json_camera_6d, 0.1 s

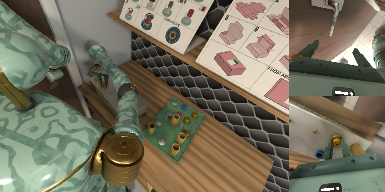R -251 -84 918, -7 65 76, -98 -20 9, 26. L -456 -90 672, -68 27 68, 55 81 23, 110. Base. Camera 772, 8 -64 -76
{"right": {"position": [-0.251, -0.084, 0.918], "rotation": [-0.210, 0.733, -0.647, -0.976, -0.202, 0.088], "gripper": 0.026}, "left": {"position": [-0.456, -0.090, 0.672], "rotation": [0.489, -0.530, 0.693, 0.546, 0.805, 0.231], "gripper": 0.110}, "base": [0.000, 0.000, 0.000]}

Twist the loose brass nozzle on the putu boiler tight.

{"right": {"position": [-0.251, -0.083, 0.918], "rotation": [-0.252, 0.727, -0.639, -0.965, -0.238, 0.110], "gripper": 0.000}, "left": {"position": [-0.456, -0.090, 0.672], "rotation": [0.489, -0.530, 0.693, 0.546, 0.805, 0.231], "gripper": 0.110}, "base": [0.000, 0.000, 0.000]}
